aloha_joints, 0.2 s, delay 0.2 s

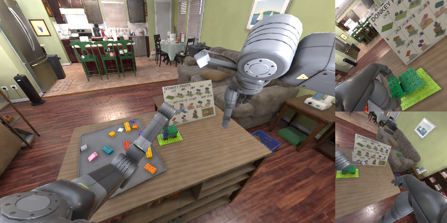R joints 114 18 -83 102 -101 96 -97, 437 6 427, 0 0 -100, 100 0 0, 96, tips 15 -12 123, 21 106 124, 4 106 125, -13 107 122, -28 104 102. L joints 39 15 -15 81 -7 -93 49, 590 307 118, 0 0 -100, -73 -68 0, 59, tips 16 -8 124, 23 -82 125, 6 -82 125, -10 -42 57, -22 -41 52. Torso joints 373. Base. Camera 74 38 661, 73 35 -59, 43 -90 0
[0.687, 0.265, -0.269, 1.414, -0.115, -1.618, 0.849, 0.61, 0.016, -0.008, 0.124, 0.023, -0.082, 0.125, 0.006, -0.082, 0.125, -0.010, -0.042, 0.057, -0.022, -0.041, 0.052, 1.998, 0.313, -1.444, 1.778, -1.766, 1.671, -1.700, 1.00, 0.015, -0.012, 0.123, 0.021, 0.106, 0.124, 0.004, 0.106, 0.125, -0.013, 0.107, 0.122, -0.028, 0.104, 0.102, 0.373, 0.000, 0.000, 0.000]

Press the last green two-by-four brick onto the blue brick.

[0.683, 0.268, -0.267, 1.412, -0.109, -1.605, 0.844, 0.45, 0.016, -0.026, 0.123, 0.023, -0.074, 0.125, 0.006, -0.071, 0.124, -0.011, -0.043, 0.056, -0.021, -0.041, 0.052, 1.997, 0.313, -1.444, 1.777, -1.766, 1.671, -1.701, 1.00, 0.015, -0.012, 0.123, 0.021, 0.106, 0.124, 0.004, 0.106, 0.125, -0.013, 0.107, 0.122, -0.028, 0.104, 0.102, 0.373, 0.000, 0.000, 0.000]
